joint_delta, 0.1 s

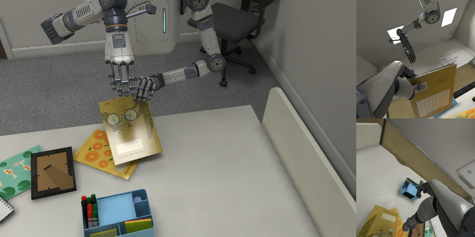R joints 99 35 -63 92 -113 100 -131, 515 -127 1142, 0 0 -100, 100 0 0, 96, tips 15 -12 123, 21 106 124, 4 106 125, -13 107 122, -28 104 102. L joints 17 20 -90 101 -104 -70 111, 340 -96 910, 89 -41 -20, -18 8 -98, 1, tips 17 -39 123, 22 -56 127, 4 -54 124, -12 -51 122, -28 -52 109. Torso joints 553. Camera 1342 -150 1760, -71 15 -69, 19 98 1

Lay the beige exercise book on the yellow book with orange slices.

L505392520405518512482499t501474488i497523490m501506497r501506497l500500500
